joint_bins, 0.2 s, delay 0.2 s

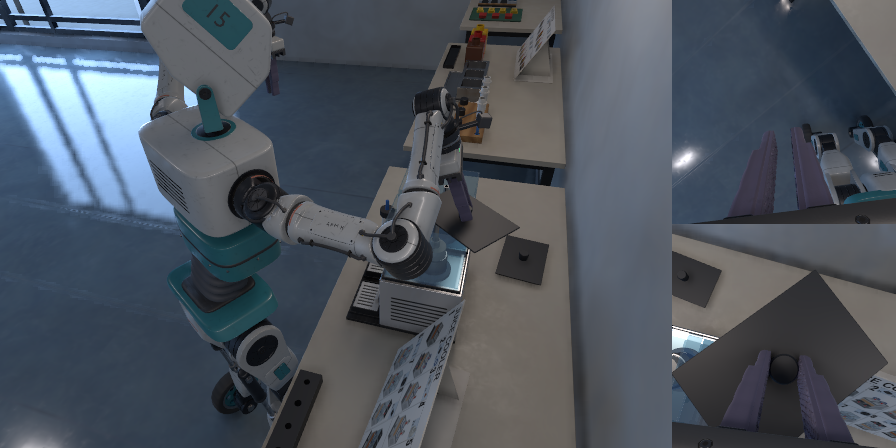R joints 124 79 -94 111 86 -113 80, 400 -467 1153, 20 -27 -94, -79 -61 0, 29. L joints 129 54 -98 95 115 -111 -136, 420 300 1199, 0 -1 -100, 0 -100 1, 16. Torso joints 398. Base. Camera -322 -940 1809, 47 62 -63, 76 -65 -6

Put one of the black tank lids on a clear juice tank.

128 128 128 128 128 128 128 0 128 127 128 128 128 128 128 31 128 131 128 113
